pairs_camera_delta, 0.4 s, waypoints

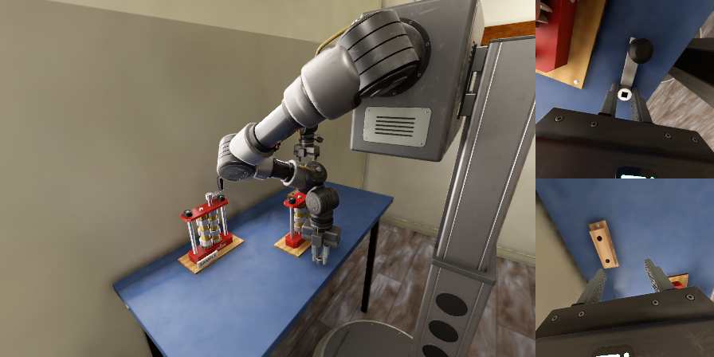R 180 -37 1144, 4 93 36, 75 20 -62, 68. L 169 258 793, 5 93 36, 88 14 -46, 22. Base. Camera 553, -5 -93 -37

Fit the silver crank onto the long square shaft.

R: position x=+0 y=+0 z=+0 | L: position x=-1 y=-12 z=-5 rotation rx=+0.1 ry=+0.0 rz=+0.0 grip=-21 | base forward=+0 left=+0 turn_left=+0.0
